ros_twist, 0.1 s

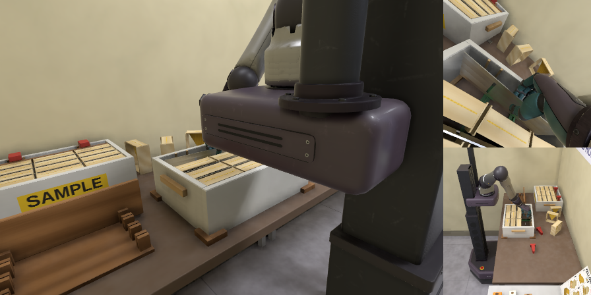R 408 -58 897, 0 0 -100, 100 -1 0, 17, tips 15 31 125, 20 63 125, 4 63 125, -12 63 122, -27 66 109. Base. Camera -186 383 1145, 75 -59 -31, -63 -78 -5

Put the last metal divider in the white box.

twist: {linear: {x: 0.000, y: 0.000, z: 0.000}, angular: {x: 0.00, y: 0.00, z: 0.00}}
gripper: {position: 0.006}
thumb: {thumb_x: 0.000, thumb_y: 0.000, thumb_z: 0.000}
index: {index_x: 0.000, index_y: 0.000, index_z: 0.000}
middle: {middle_x: 0.000, middle_y: 0.000, middle_z: 0.000}
ring: {ring_x: 0.000, ring_y: -0.009, ring_z: 0.001}
little: {little_x: 0.000, little_y: 0.000, little_z: 0.000}
cmd_vel: {linear: {x: 0.000, y: 0.000}, angular: {z: 0.00}}
